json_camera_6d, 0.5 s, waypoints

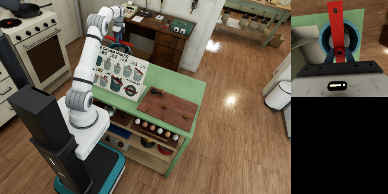R -211 -451 1365, -11 67 73, 40 -64 65, 34. Base. Camera 1751, 11 -67 -73
{"arm": {"position": [-0.211, -0.451, 1.365], "rotation": [-0.911, -0.362, 0.197, 0.397, -0.644, 0.654], "gripper": 0.034}, "base": [0.000, 0.000, 0.000]}

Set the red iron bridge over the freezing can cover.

{"arm": {"position": [-0.213, -0.437, 1.380], "rotation": [-0.911, -0.362, 0.197, 0.397, -0.644, 0.654], "gripper": 0.000}, "base": [0.000, 0.000, 0.000]}
